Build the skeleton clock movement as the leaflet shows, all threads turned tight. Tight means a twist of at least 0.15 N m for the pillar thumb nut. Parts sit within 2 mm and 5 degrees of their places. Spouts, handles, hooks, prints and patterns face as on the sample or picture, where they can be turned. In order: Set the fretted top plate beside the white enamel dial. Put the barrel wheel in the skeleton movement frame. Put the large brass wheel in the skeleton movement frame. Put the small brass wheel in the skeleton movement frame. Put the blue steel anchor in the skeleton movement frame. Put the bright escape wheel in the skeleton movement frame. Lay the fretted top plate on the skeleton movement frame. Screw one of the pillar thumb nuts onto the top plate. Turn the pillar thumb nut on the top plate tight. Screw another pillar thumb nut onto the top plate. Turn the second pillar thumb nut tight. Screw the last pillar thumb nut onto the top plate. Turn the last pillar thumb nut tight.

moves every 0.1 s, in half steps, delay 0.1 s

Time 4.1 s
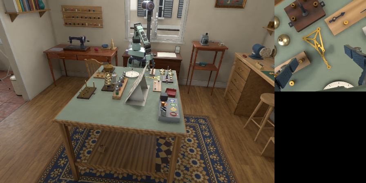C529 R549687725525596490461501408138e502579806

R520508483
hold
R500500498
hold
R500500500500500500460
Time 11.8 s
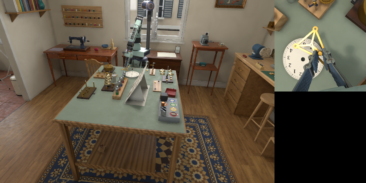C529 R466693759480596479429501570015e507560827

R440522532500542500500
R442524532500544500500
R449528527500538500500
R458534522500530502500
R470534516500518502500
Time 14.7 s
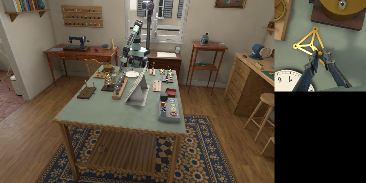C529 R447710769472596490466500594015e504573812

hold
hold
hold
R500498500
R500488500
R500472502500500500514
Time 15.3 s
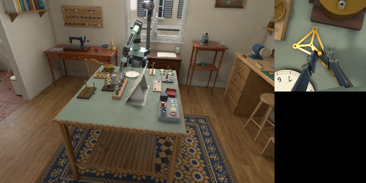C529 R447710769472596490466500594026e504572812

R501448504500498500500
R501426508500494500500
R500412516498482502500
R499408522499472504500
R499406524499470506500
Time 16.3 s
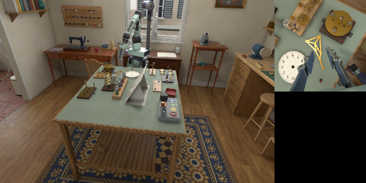C529 R448668778473593476435501576040e502547853

R500406528497468504500
R497410527497470504500
R499422520497472504500
R498438516496476503500
R500456512498486502500
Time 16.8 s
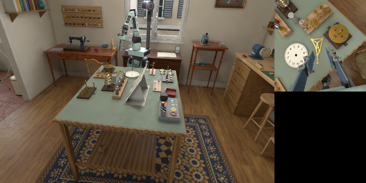C529 R447644786478591465416500554040e484546888

R501472506e483508526
R500486502e489504511
Re498500502
hold
hold
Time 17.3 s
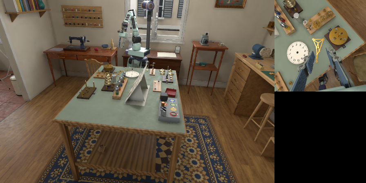C529 R447637788479590463413500549040e480548895

hold
hold
B500501502
B499504507
B498507515
R502498500 B498511523
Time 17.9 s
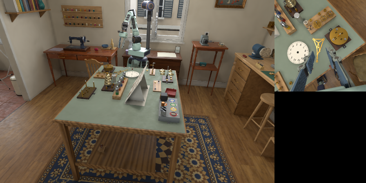C529 R448637787479591463412500548040e480548895

B497515530
B496519537
B495522543
B495525549
B494527554
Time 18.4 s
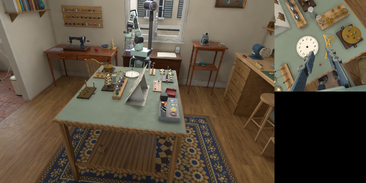C529 R470637779484591461407500537040e488548890

B493529559
B492532564
B492534568
B492536572
B491536573
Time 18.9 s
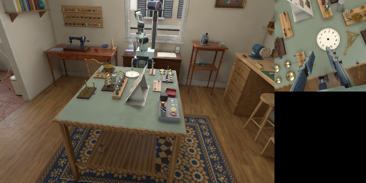C529 R511637770494591458401500515040e504548883

B490538576
B490538577
B491537576
B491537576
B491537574
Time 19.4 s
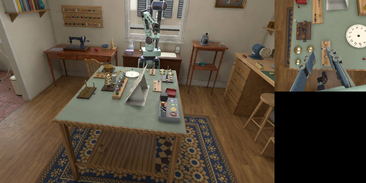C529 R564637774506591458401500486040e525547879

B491536572
B491535570
B492532565
B493530561
B494528556
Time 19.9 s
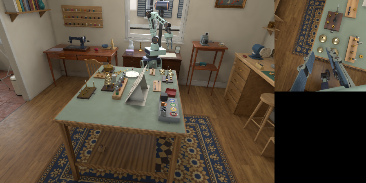C529 R611637791517591461408500460040e544547882

B494526551
B495523546
B496520540
B497517534
B497513525
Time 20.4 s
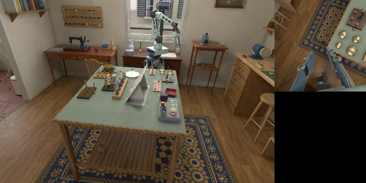C529 R640637810524591465418500443040e558547887

B498509518
B499505511
B501502505
B505504502
B513509503
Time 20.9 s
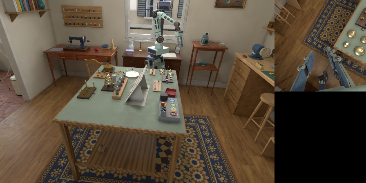C529 R649637817526591466421500438040e562548889

B522515506
B530520509
B536525511
B542530513
B546533514
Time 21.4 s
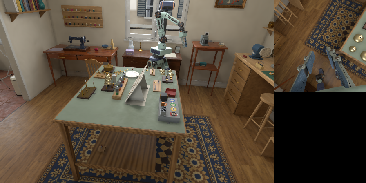C529 R665637814527590467423500436040e577548884

B549535515
B552537515
B552536515
B550535515
B547533514
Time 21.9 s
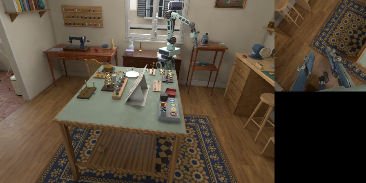C529 R703637810529591469427500432040e610548874

B543530513
B537526511
B530522509
B523516507
B516510505
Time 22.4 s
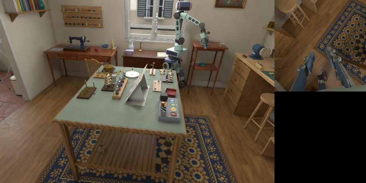C529 R733637808530591470430500429040e637548868

B507505502
hold
hold
hold
hold
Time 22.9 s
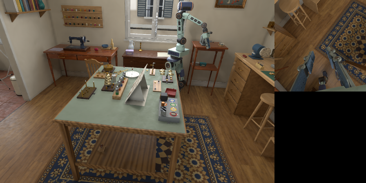C529 R738637808530591470430500428040e642548867

hold
hold
B501500499
B506501494
B513503486
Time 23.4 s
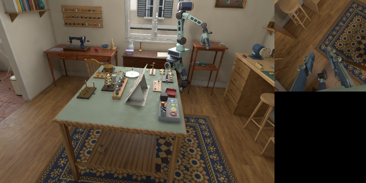C529 R738637808530590470430500428040e642548867

B521506478
B529507470
B537508462
B543509455
B549511449
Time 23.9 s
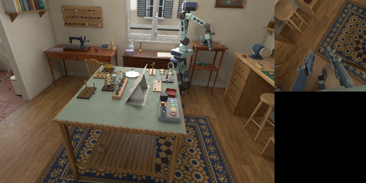C529 R742637791527590467423500436040e652548862

B554512445
B560512439
B563512435
B565512432
B567513430
